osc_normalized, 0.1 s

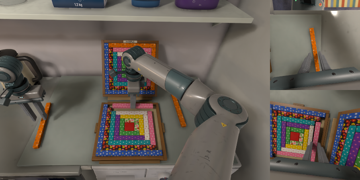R 667 -188 918, 0 0 -100, 99 15 0, 21. L 529 209 916, 0 0 -100, -29 96 0, 33. Base. Camera 174 -250 1492, 71 8 -70, 13 -99 2

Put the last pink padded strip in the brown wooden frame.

[-0.006, 0.003, -0.024, 0.000, 0.000, 0.000, 0.85, 0.000, 0.000, 0.000, 0.000, 0.000, 0.000, 0.49, 0.000, 0.000, 0.000]
